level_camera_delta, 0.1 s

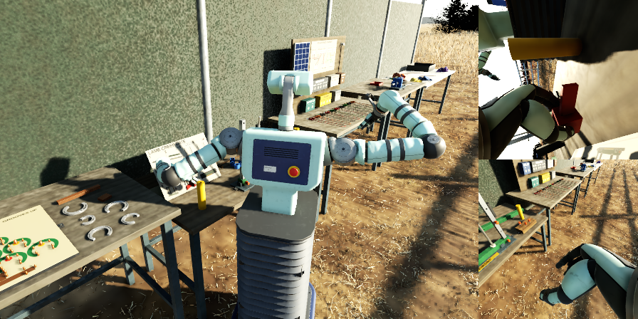R 589 457 1375, -60 78 15, 60 32 74, 30, tips 13 10 105, 13 69 106, 5 36 62. L -277 793 1471, 27 71 65, -92 -1 40, 30, tips 13 -16 104, 20 -59 105, 5 -59 105. Base. Camera 883, -1 41 91, 100 2 0

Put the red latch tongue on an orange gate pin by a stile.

R500500500500500500501t500500500i500500500m500500500 L500485511503489505485t501484496i499509498m500507497 B500500500
